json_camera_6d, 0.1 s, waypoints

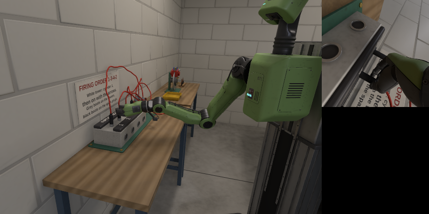R -224 19 1067, -76 -6 64, -64 26 -73, 9, tips 15 33 125, 25 61 127, 4 54 125, -10 43 56. Base. Camera 516, 3 -95 -32
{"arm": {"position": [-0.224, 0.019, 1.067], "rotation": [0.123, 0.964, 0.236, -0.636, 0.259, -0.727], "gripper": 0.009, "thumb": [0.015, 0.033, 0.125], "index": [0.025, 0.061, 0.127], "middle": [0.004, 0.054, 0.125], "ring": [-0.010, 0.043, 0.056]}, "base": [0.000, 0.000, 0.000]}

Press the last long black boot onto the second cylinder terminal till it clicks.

{"arm": {"position": [-0.225, 0.014, 1.066], "rotation": [0.140, 0.962, 0.235, -0.647, 0.268, -0.714], "gripper": 0.000, "thumb": [0.018, 0.064, 0.112], "index": [0.020, 0.040, 0.119], "middle": [0.005, 0.041, 0.119], "ring": [-0.010, 0.042, 0.056]}, "base": [0.000, 0.000, -0.001]}
